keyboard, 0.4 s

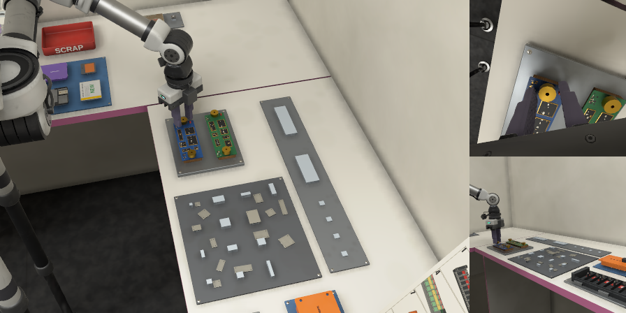R -140 981 1067, 0 100 -1, 69 0 72, 29. Base. Camera 1018, 0 73 69, 100 0 0

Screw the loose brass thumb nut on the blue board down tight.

> x29
